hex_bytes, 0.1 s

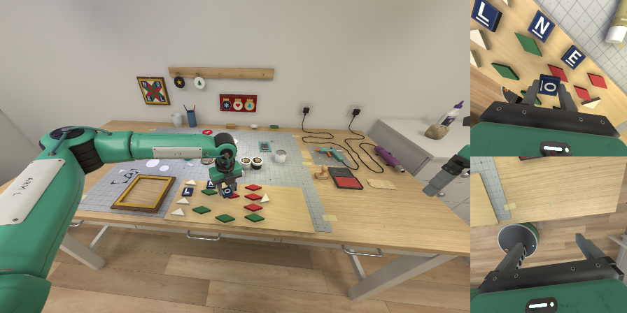R 534 299 249, 0 100 0, 100 0 -3, 110. L -35 485 411, 0 100 0, 91 0 41, 41. Base. Camera 561, 0 61 79, 100 0 0

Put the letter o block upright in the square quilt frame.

8017FC7FE8008008000009087058067FF8006D8AC4800800800
